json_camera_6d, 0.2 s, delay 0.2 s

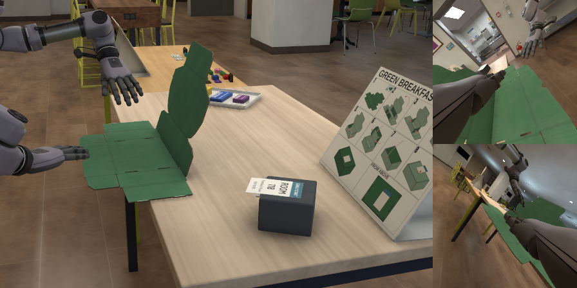R -386 94 1221, 16 74 65, 41 -65 64, 29, tips 56 104 74, 30 143 97, 5 153 102, -20 144 97, -45 123 84. L -300 -115 1500, 3 97 26, -49 -21 85, 29, tips 56 -104 74, 30 -143 97, 5 -153 102, -20 -144 98, -44 -122 85. Base. Camera 1345, 1 -94 -35
{"right": {"position": [-0.386, 0.094, 1.221], "rotation": [-0.899, -0.163, 0.406, 0.406, -0.655, 0.638], "gripper": 0.029, "thumb": [0.056, 0.104, 0.074], "index": [0.030, 0.143, 0.097], "middle": [0.005, 0.153, 0.102], "ring": [-0.020, 0.144, 0.097], "little": [-0.045, 0.123, 0.084]}, "left": {"position": [-0.300, -0.115, 1.500], "rotation": [-0.871, 0.154, -0.467, -0.490, -0.210, 0.846], "gripper": 0.029, "thumb": [0.056, -0.104, 0.074], "index": [0.030, -0.143, 0.097], "middle": [0.005, -0.153, 0.102], "ring": [-0.020, -0.144, 0.098], "little": [-0.044, -0.122, 0.085]}, "base": [0.000, 0.000, 0.000]}

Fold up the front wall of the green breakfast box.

{"right": {"position": [-0.385, 0.094, 1.220], "rotation": [-0.900, -0.161, 0.406, 0.405, -0.654, 0.638], "gripper": 0.029, "thumb": [0.056, 0.104, 0.075], "index": [0.030, 0.143, 0.097], "middle": [0.005, 0.153, 0.102], "ring": [-0.020, 0.144, 0.097], "little": [-0.044, 0.124, 0.084]}, "left": {"position": [-0.299, -0.115, 1.499], "rotation": [-0.871, 0.154, -0.467, -0.490, -0.207, 0.847], "gripper": 0.029, "thumb": [0.056, -0.104, 0.074], "index": [0.031, -0.143, 0.097], "middle": [0.005, -0.153, 0.102], "ring": [-0.020, -0.144, 0.098], "little": [-0.044, -0.122, 0.085]}, "base": [-0.002, 0.013, -0.027]}
